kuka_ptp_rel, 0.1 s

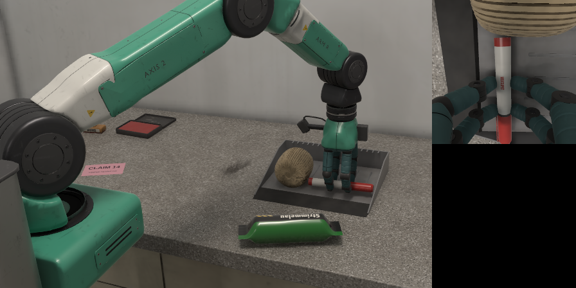R joints 29 64 66 0 50 -32, 602 -299 27, 0 0 -100, 100 5 0, 12, tips 19 -14 146, 18 14 145, -18 14 145, -18 -14 145. Torso joints 929. Camera -531 -587 637, 82 41 -40, 42 -90 -7

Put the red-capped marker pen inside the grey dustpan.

PTP_REL {A1 0.01, A2 0.14, A3 0.00, A4 0.00, A5 -0.14, A6 -0.02}
GRIP(0.0)
